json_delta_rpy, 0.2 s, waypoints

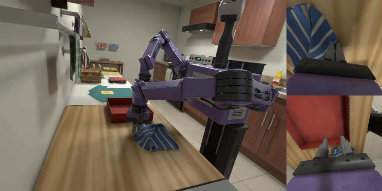R 413 -132 113, 0 -1 -100, -100 -1 0, 40. L 493 55 14, 1 0 -100, 92 -38 1, 7. Base. Camera 690 623 393, -33 -90 -30, -94 31 11

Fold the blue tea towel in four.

{"right": {"position": {"x": 0.1, "y": 0.3, "z": 0.1}}, "left": {"position": {"x": -4.0, "y": 2.1, "z": -1.1}, "grip": 0.03}, "base": {"forward": -0.1, "left": 0.0, "turn_left": 0.0}}
